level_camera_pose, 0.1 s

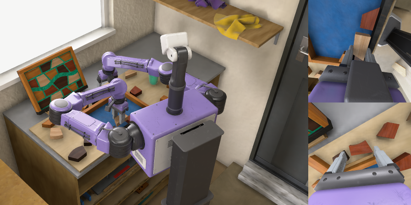R -199 1381 1725, -12 97 19, 85 0 53, 83. L -111 1372 1448, 0 100 0, 75 0 -66, 38. Base. Camera 1457, 3 65 76, 100 -5 0
R450845681488597519585500553083 L472843612500600500575500434038 B500500500

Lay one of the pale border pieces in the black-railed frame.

R450845681486596522585500553083 L472846612500600500575500434036
